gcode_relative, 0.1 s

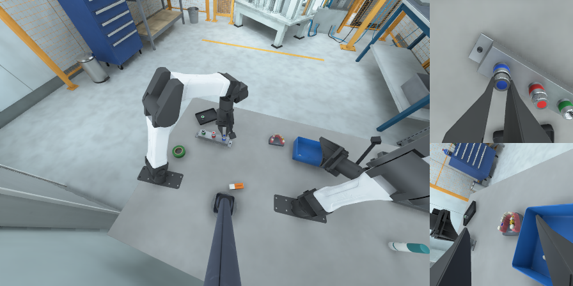R 316 -360 981, 70 67 -27, 35 -64 -69, 75. L 305 56 916, 0 1 -100, -24 97 1, 17. Camera -93 15 1481, 52 11 -85, 22 -98 0

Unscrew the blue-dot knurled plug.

T2 G91 G1 X-0.2 Y0.4 Z0.1 A0.2 B0.0 C11.6 S12.9
